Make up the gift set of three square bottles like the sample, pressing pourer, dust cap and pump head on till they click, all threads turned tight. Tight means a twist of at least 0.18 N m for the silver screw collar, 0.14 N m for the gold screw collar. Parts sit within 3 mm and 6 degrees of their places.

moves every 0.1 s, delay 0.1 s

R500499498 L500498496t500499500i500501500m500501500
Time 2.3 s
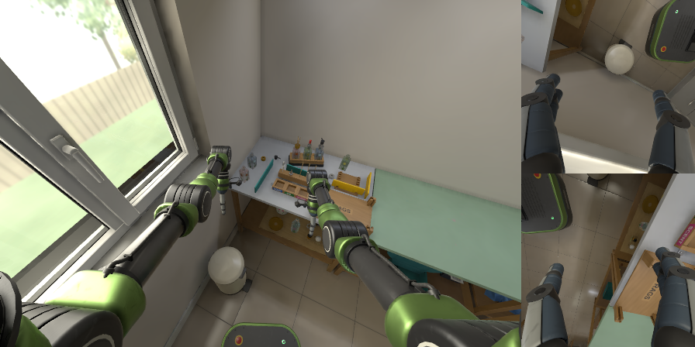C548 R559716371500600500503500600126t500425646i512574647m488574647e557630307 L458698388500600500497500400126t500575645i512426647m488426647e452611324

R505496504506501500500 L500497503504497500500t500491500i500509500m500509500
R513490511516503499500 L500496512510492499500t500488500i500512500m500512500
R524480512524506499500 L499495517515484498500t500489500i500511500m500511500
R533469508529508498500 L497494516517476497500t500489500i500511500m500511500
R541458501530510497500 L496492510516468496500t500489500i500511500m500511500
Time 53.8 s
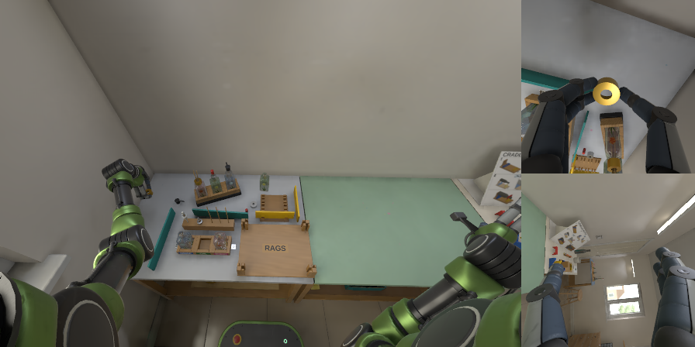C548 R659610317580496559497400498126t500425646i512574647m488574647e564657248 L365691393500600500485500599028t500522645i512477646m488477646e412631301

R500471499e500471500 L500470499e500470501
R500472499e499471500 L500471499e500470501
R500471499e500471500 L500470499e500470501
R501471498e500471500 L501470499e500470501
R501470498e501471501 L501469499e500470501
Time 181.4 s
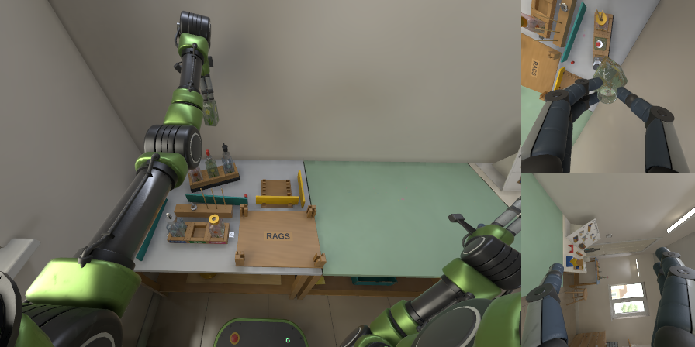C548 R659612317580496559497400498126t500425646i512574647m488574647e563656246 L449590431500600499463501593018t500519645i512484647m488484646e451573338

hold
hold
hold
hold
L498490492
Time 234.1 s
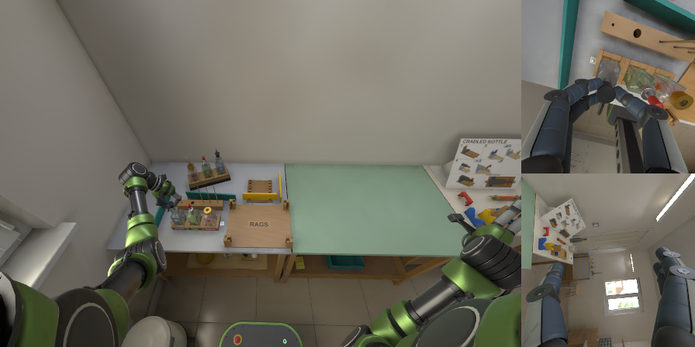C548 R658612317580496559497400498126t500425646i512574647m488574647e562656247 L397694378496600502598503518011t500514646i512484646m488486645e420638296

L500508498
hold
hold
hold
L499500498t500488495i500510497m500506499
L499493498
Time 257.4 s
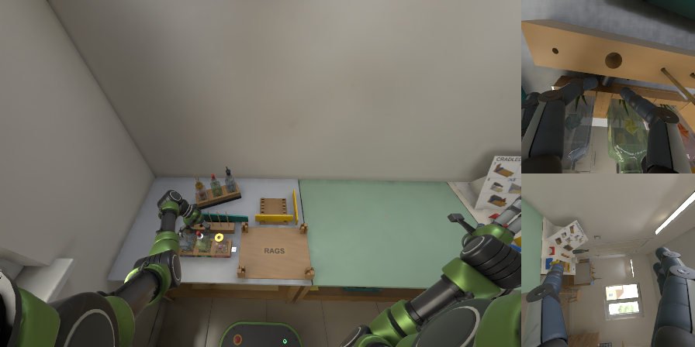C548 R658612317580496559497400498126t500425646i512574647m488574647e563656247 L426727357505598479600496507068t500526645i512477647m488404634e430644290

Lm500498499
Lm500498499
L500499499m500498498
Lm500497498
L500502498
L501506498500500501500
L501509497m500498498
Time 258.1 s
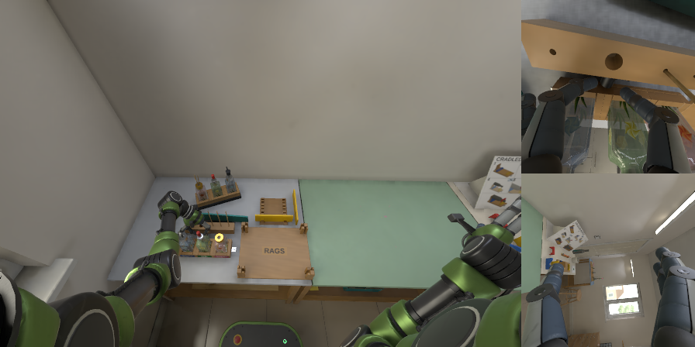C548 R658612317580496559497400498126t500425646i512574647m488574647e563656247 L426728357505598479600496507071t500526645i512477647m488398630e430644290

L501510497
L501510496500500501500
L500510497500500502500
L501510497
L501509497
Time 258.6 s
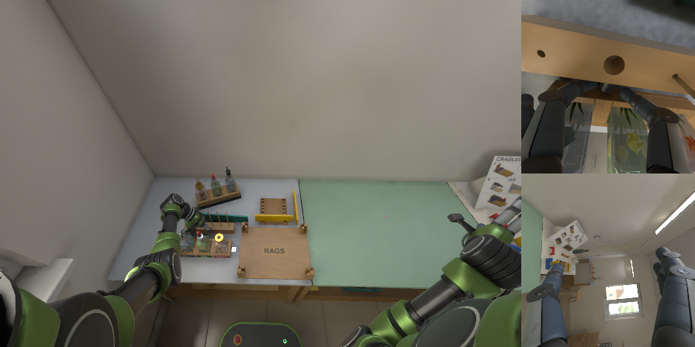C548 R658612317580496559497400498126t500425646i512574647m488574647e563656247 L426732356503598479600498507072t500526645i512477647m488397628e430643291

L501506497
L500503498
hold
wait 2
Lt500496502i500503501
hold
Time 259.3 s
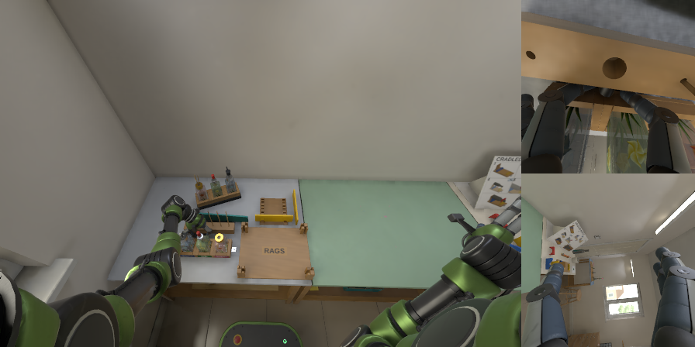C548 R658612317580496559497400498126t500425646i512574647m488574647e563656247 L426735356503598479600499507072t500526645i512477647m488397628e430643291

Lt500495501i500503501
Lt500493499i500504500
L500500499t500492499i500503501
Lt500493499i500504501
Lt500494499i500504500
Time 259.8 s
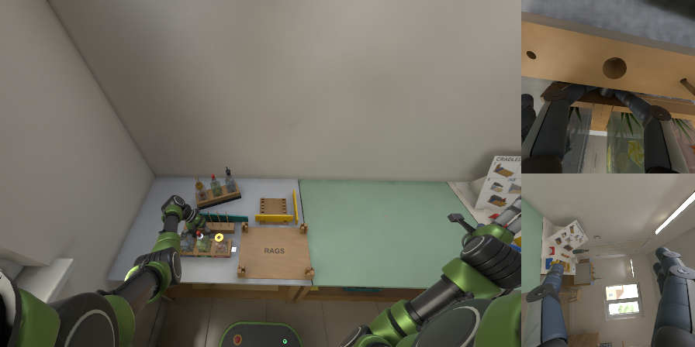C548 R658612317580496559497400498126t500425646i512574647m488574647e563656247 L426734356503598479600499507061t500517646i512481648m488397628e430643291

Lt500493498i500505499
Lt500492498i500506499
Lt500492498
Lt500492498
Lt500491497
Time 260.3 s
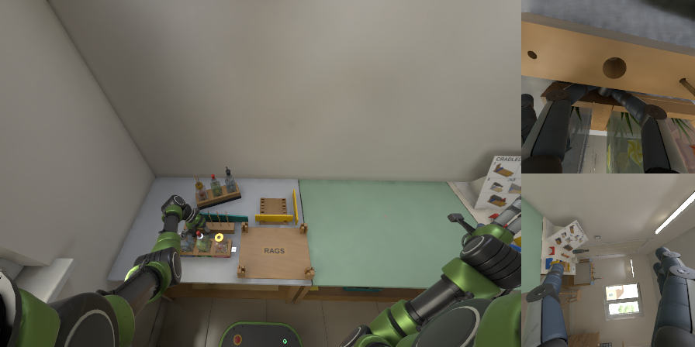C548 R658612317580496559497400498126t500425646i512574647m488574647e563656247 L426734356502598479600499507056t500513646i512482649m488397628e430643292

Lt500490496
hold
Lt500490496i500506499
L499498499
L499495499t500491496
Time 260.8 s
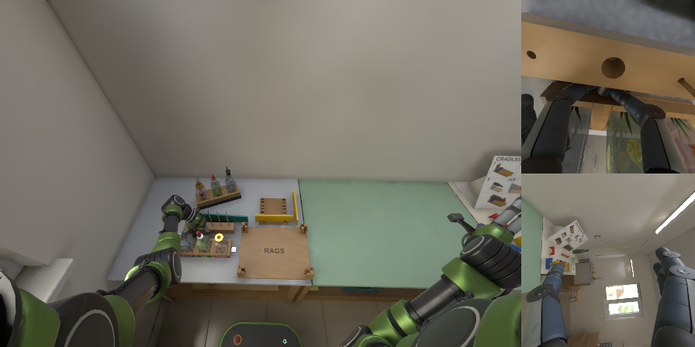C548 R658612317580496559497400498126t500425646i512574647m488574647e562656247 L426734356502598479600499507055t500511646i512481649m488397628e430643292

L499490499
L499485500t500494497
L499480502t500497498i500508498
L499476503t500499499
L499474504t500501500i500507498
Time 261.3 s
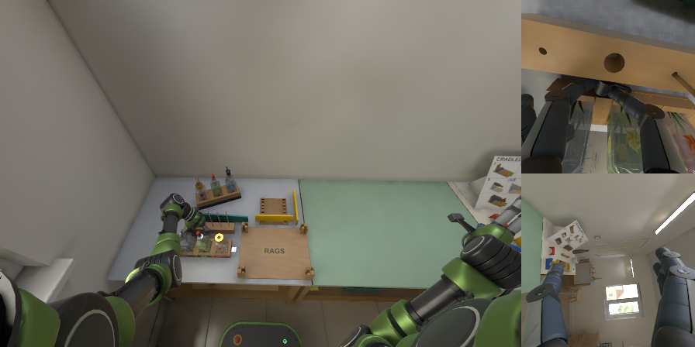C548 R658612317580496559497400498126t500425646i512574647m488574647e563656247 L426731356503598479600499507054t500509644i512478650m488397628e431644290

L499474504t500502501
L499475504
L499477504
L499482503
hold
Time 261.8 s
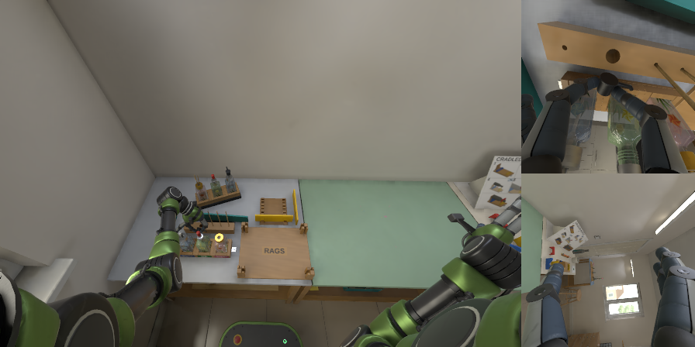C548 R658612317580496559497400498126t500425646i512574647m488574647e563656247 L425721358503598479600499507057t500513646i512480649m488397628e432645288

hold
hold
hold
hold
R500496498e500496500 L500496499e500496500
R500489498e500489500 L500489499e500489500
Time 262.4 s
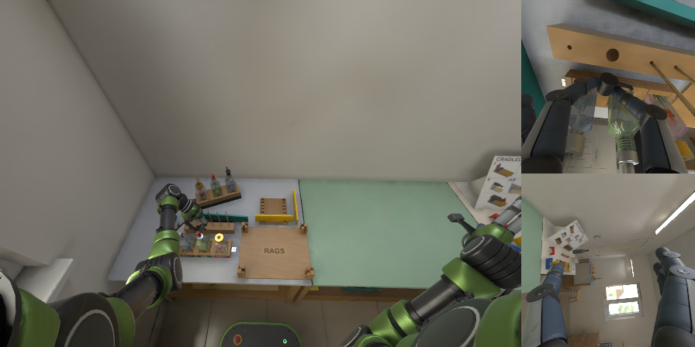C548 R658612317580496559497400498126t500425646i512574647m488574647e563656247 L425718359503598479600499507057t500513646i512480649m488397628e431645288

R500479499e501481501 L500479499e500481500
R500470499e504475503 L500470499e501476499
R500466499e505472504 L500466499e501473499
R500467498e503471503 L500467499e500472499
R500470498e501471501 L500469499e500471500
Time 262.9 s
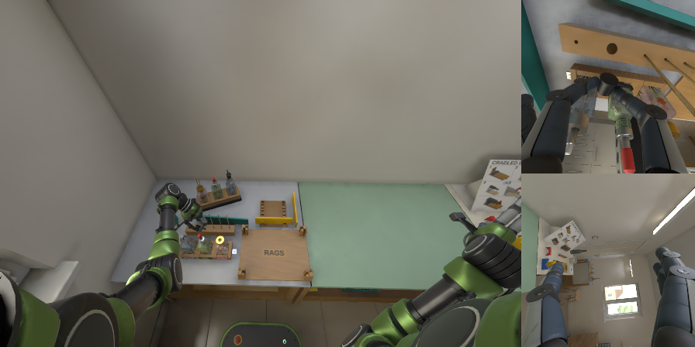C548 R659611317580496559497400498126t500425646i512574647m488574647e564657247 L425717358503598479600499507057t500513646i512480649m488397628e432646288

R500471499e500471500 L500471499e500471501
R500473499e498471499 L500473499e500471501
R499479499e495473497 L500479499e500471502
Re495481497 Le500479502
hold
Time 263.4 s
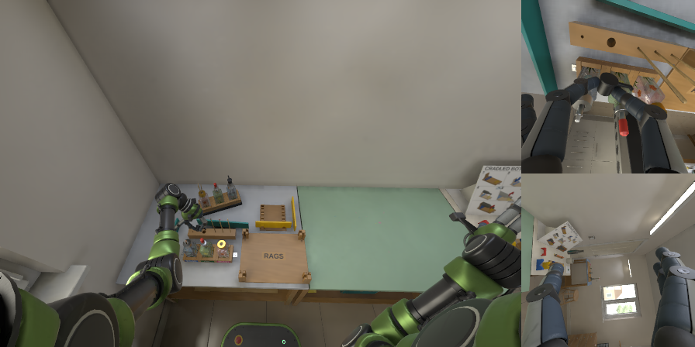C548 R658611317580496559497400498126t500425646i512574647m488574647e564657247 L425718358503598479600499507057t500513646i512480649m488397628e432646288

hold
R500498499 L499498499
hold
hold
L500499499
L500495499
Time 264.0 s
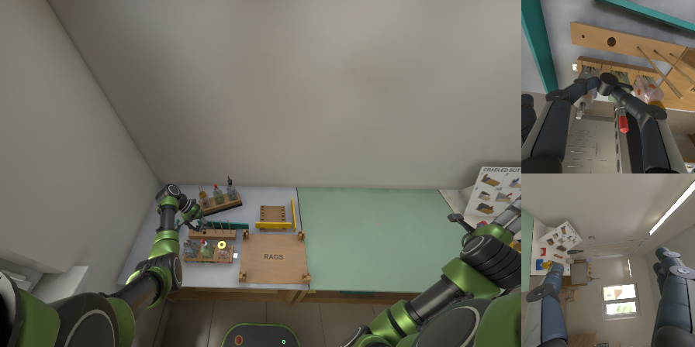C548 R658612317580496559497400498126t500425646i512574647m488574647e563656247 L425718358503598479600499507057t500513646i512480649m488397628e431645288

L501481499
L502466499501500500500
L506453500503501499500
L512449502505502497500
L523453505510504493500
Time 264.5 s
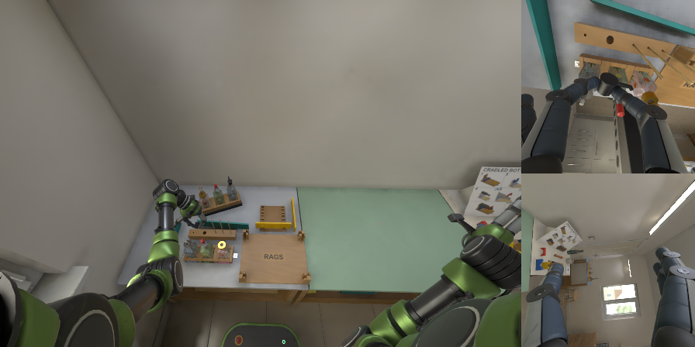C548 R658612317580496559497400498126t500425646i512574647m488574647e563656247 L426711359503598480600499507057t500513646i512480649m488397628e432646286

L534462508514506489500
L544473510519507486500
L550482511522507484500
L554488511525506483500
L555491511526505483500
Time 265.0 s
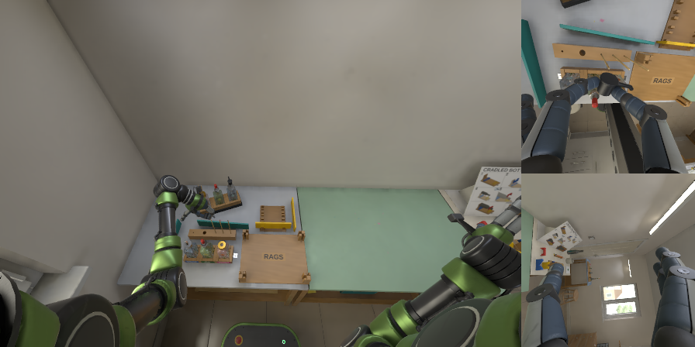C548 R658612317580496559497400498126t500425646i512574647m488574647e563656247 L439697363515599499599485498057t500513646i512480649m488397628e436649280

L555493509527504483500
L553492509528503483500
L550491507529501484500
L547489505529498484500
L543488503529496485500
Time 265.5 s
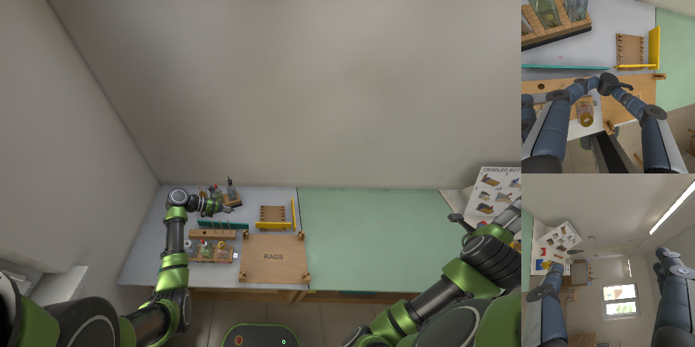C548 R658612317580496559497400498126t500425646i512574647m488574647e563656247 L462693368538586535592466482057t500513646i512480649m488397628e440654268

L538486501529494486500
L532486498529491487500
L525486495529489488500
L518487491528486490500
L510489488527483492500
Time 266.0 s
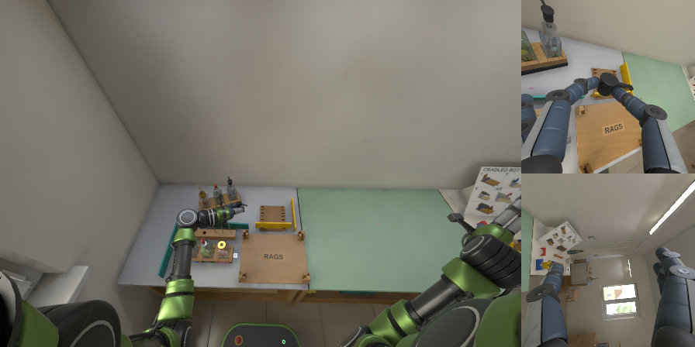C548 R658612317580496559497400498126t500425646i512574647m488574647e562656247 L476687369546558567588458476057t500513646i512480649m488397628e444656252

L501492483525480494500
L492497478522477496500
L483504471519475499500
L476511466516473502500
L470519461512474505500
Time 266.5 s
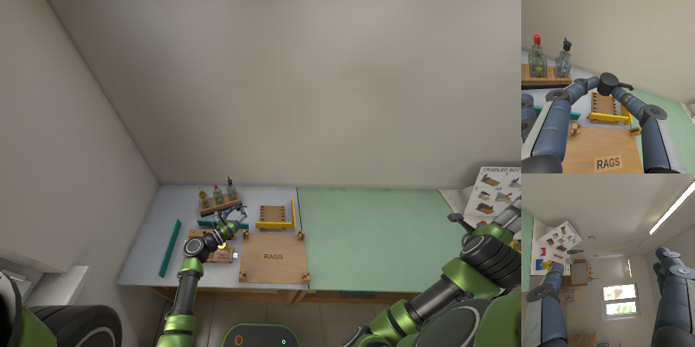C548 R658612318580496559497400498126t500425646i512574647m488574647e562656247 L475685363526531591590458488057t500513646i512480649m488397628e445656232

L467526460507475507500
L467532460503478509500
L470536461501481509500
L473541464499484509500
L478545469498487508500
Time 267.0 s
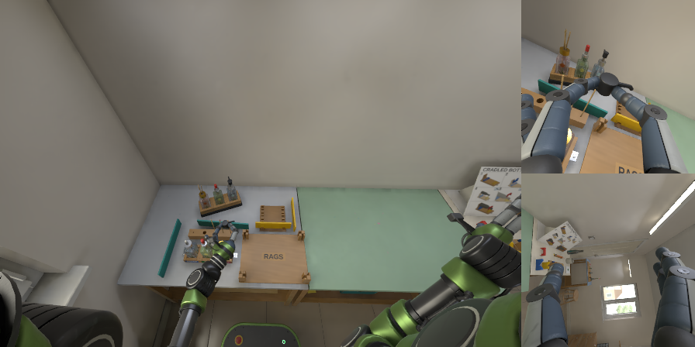C548 R658612318580496559497400498126t500425646i512574647m488574647e563656248 L463696349494524597594467514057t500513646i512480649m488397628e443652215

L483549477498491506500
L488549485498494504500
L493543492
L496533496
L498521498
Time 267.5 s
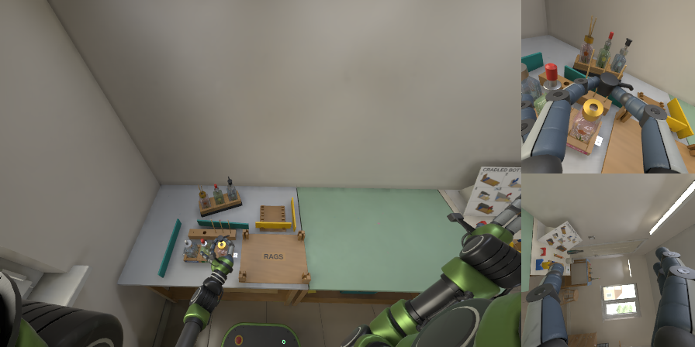C548 R658612318580496559497400498126t500425646i512574647m488574647e563656248 L457714341483526595594474524057t500513646i512480649m488397628e441652215

hold
hold
hold
hold
L499504499
L499509499
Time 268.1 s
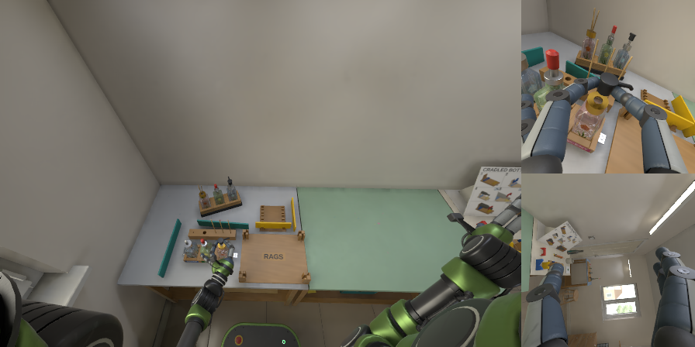C548 R658612318580496559497400498126t500425646i512574647m488574647e563656248 L457718341482526595593474524057t500513646i512480649m488397628e442653218

L498513499
L498514499500500499500
L498513499
L499511499
hold
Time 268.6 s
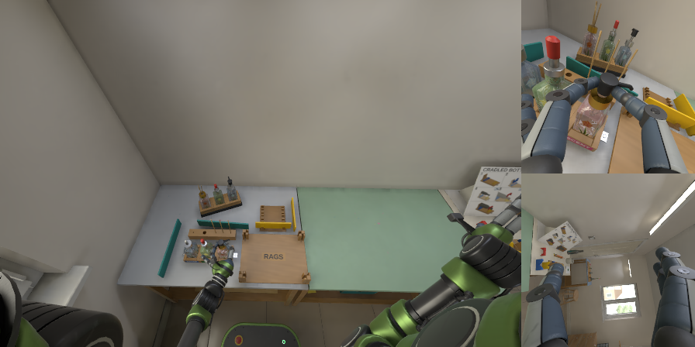C548 R658612318580496559497400498126t500425646i512574647m488574647e563656247 L456722341483526595593474524057t500513646i512480649m488397628e442653221

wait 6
L499501499
hold
hold
Lt500496499
Lt500494498i500505499
Lt500492498
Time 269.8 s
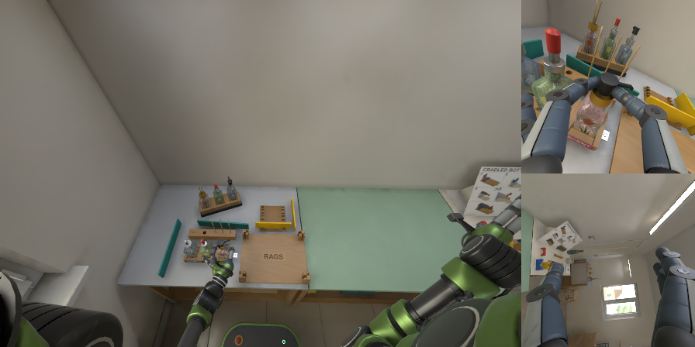C548 R658612318580496559497400498126t500425646i512574647m488574647e563656248 L456724341483526595593473524057t500513646i512480649m488397628e442654222

Lt500492498
Lt500500498i500496500m500503503
Lt500504499i500495500m500507506
Lt500504499m500507506
Lt500504499m500507506
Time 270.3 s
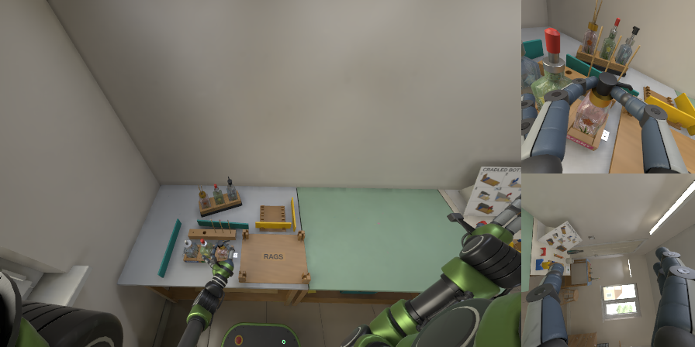C548 R658612318580496559497400498126t500425646i512574647m488574647e562656247 L456724341483526595593473524058t500513645i512477650m488399631e442654222

Lt500506500i500501500m500508506
Lt500507501m500508505
Lt500506502m500508505
Lt500501502m500508505
Lt500497501m500508505
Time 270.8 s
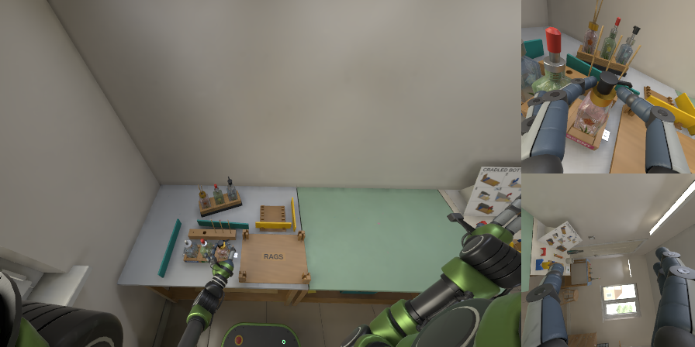C548 R658612318580496559497400498126t500425646i512574647m488574647e563656247 L456724341483526595593473524061t500522646i512476650m488411639e442654222

Lt500495499i500501499m500508504
Lt500496499i500502499m500507503
Li500502499m500506503
Lm500505502
Li500501500
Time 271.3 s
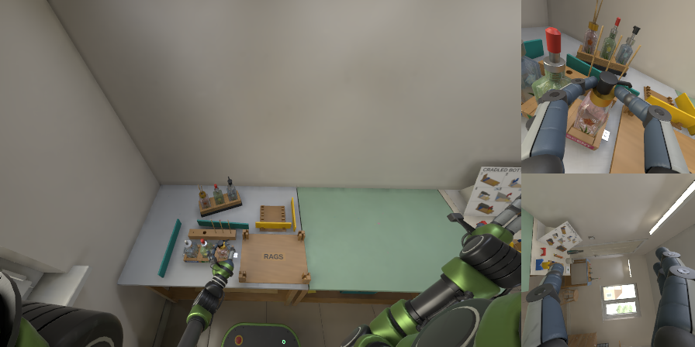C548 R658612318580496559497400498126t500425646i512574647m488574647e563656247 L456724341483526595593473524051t500517646i512477649m488422645e443654222

Li500500501
Li500499501m500503501
L501499495m500504501
L501498489m500505502
L502497484m500502501
L503496481m500499500
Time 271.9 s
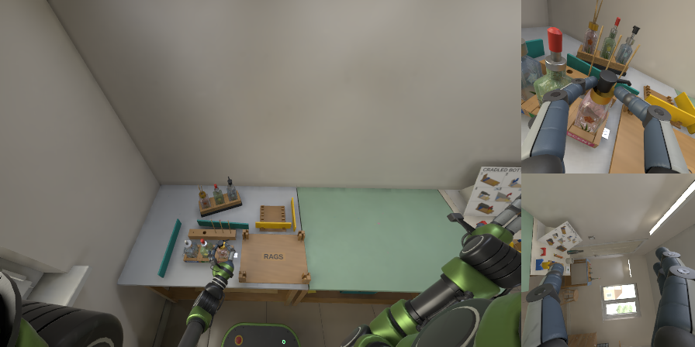C548 R658612318580496559497400498126t500425646i512574647m488574647e563656247 L457724339483526595593474524047t500517646i512477650m488429647e442654221

L503497480i500498499m500498499
L503497481t500499500i500497499m500498499
L501498486i500497499
Li500497499
L500499497
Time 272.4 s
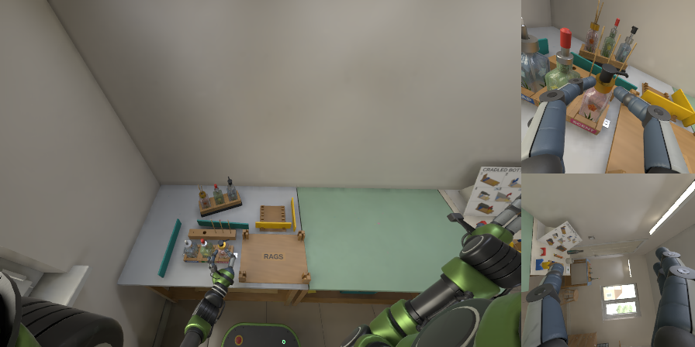C548 R658612318580496559497400498126t500425646i512574647m488574647e563656248 L458723333483526595593473524049t500516646i512475649m488427647e439652216

Li500499499
Li500500499
Li500501499
L499499499t500508500i500499499m500503500
L500488499t500513500m500511500
L501474500501501501500m500512500
L508459504506505508500m500511500
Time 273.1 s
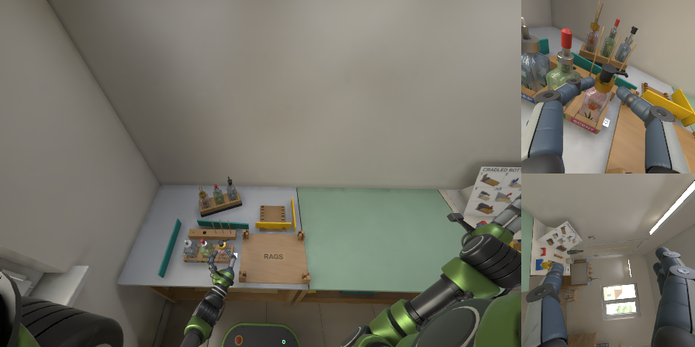C548 R658612318580496559497400498126t500425646i512574647m488574647e563656247 L458722332483526595593473524054t500523646i512473647m488431647e439651215

L517450509512510516500m500511500
L528445514518515524500m500511500
L536444516523518530500m500511500
L543446514525521534500m500511500
L546450511527522535500m500511500
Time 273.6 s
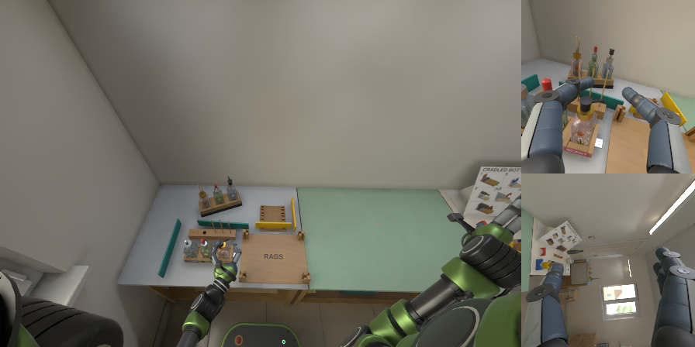C548 R658612318580496559497400498126t500425646i512574647m488574647e563656248 L465704336492508599599491509051t500529646i512472647m488450647e438650211

L549455506528523536500m500511500
L549460502529523536500m500512500
L549467497529523536500m500512500
L548472494529523536500t500497499i500502499m500501499
L546479490528523536500t500500499i500499500m500504500
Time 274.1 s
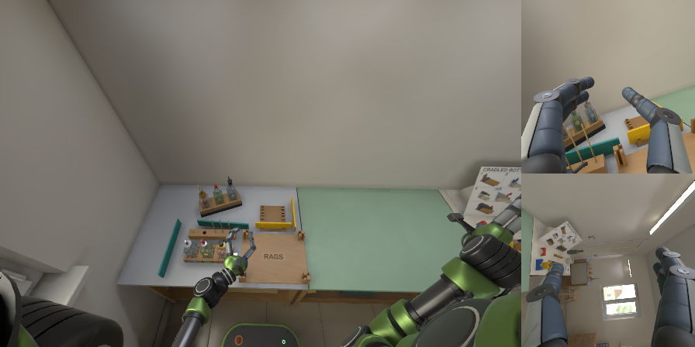C548 R658612318580496559497400498126t500425646i512574647m488574647e563656247 L485685339525475594591540486043t500529646i512472647m488467647e439651215

L544485488528523536500t500501500i500499500m500504500
L541492486528524536500
L538497484528524536500
L532504484527524536500
L527510484527524536500
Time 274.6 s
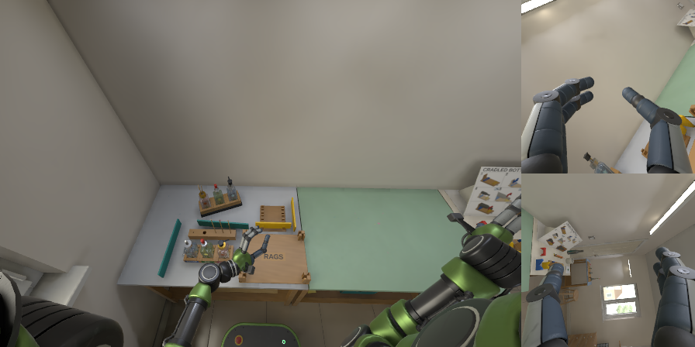C548 R658612318580496559497400498126t500425646i512574647m488574647e563656247 L503679334566466567555582487040t500529645i512472646m488472647e440653220

L520516485526524537500
L515520486526524537500
L507524488525524538500
L501528490524524538500
L492530494523524539500
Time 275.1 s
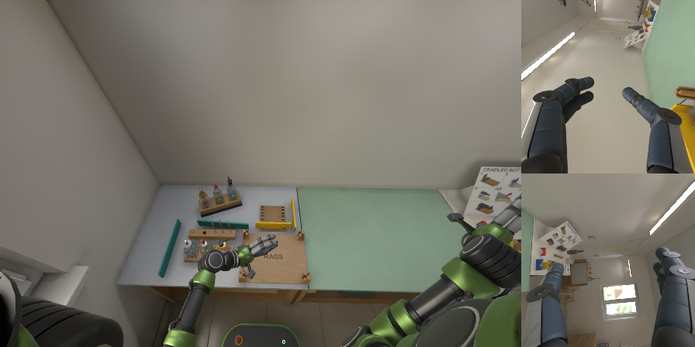C548 R658612318580496559497400498126t500425646i512574647m488574647e563656247 L512684328592485536513599507040t500529645i512472646m488472647e441655226

L484531498522523540500
L475530502521523541500
L467529506519522541500
L459527510518522542500
L452524514517521543500
